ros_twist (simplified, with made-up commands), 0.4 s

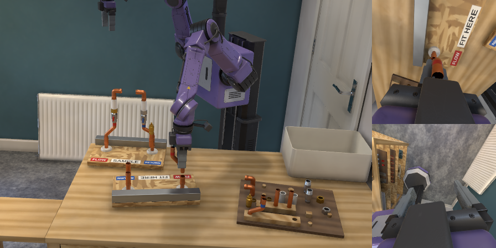R 421 -409 422, 0 0 -100, 0 -100 0, 94. L 463 484 131, 0 0 -100, -35 -94 0, 13. Base. Camera 1100 1671 878, -44 -80 -41, -89 46 4

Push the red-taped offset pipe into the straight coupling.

right_twist: {linear: {x: 0.000, y: 0.000, z: 0.000}, angular: {x: 0.00, y: 0.00, z: 0.00}}
right_gripper: {position: 0.094}
left_twist: {linear: {x: 0.000, y: 0.000, z: -0.045}, angular: {x: 0.00, y: 0.00, z: 0.00}}
left_gripper: {position: 0.000}
cmd_vel: {linear: {x: 0.000, y: 0.000}, angular: {z: 0.000}}
